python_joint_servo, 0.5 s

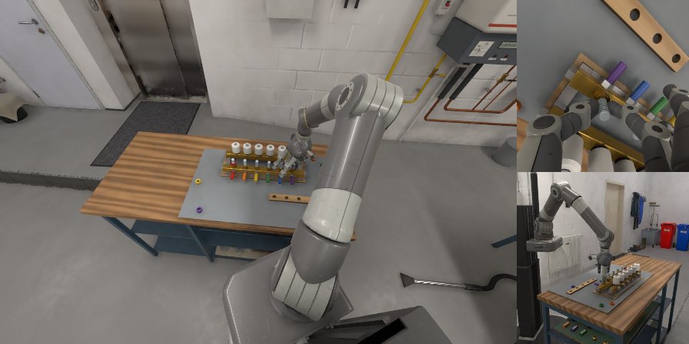R joints 50 46 24 94 -31 56 -132, 555 -291 103, -1 10 -100, -11 99 10, 8, tips 0 -16 175, 30 94 176, 0 15 177, -30 99 175. Torso joints 837. Base. Head -22 51. Camera 11 127 861, 59 -24 -77, -38 -92 0
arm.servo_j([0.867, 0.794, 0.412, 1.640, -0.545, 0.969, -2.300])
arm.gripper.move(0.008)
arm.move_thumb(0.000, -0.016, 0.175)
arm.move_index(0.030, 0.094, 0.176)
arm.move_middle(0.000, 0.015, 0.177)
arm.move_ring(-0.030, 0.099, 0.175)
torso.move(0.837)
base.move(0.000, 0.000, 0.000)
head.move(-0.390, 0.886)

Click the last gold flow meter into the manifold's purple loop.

arm.servo_j([0.866, 0.792, 0.413, 1.639, -0.545, 0.971, -2.299])
arm.gripper.move(0.000)
arm.move_thumb(0.000, 0.007, 0.164)
arm.move_middle(0.000, -0.020, 0.158)
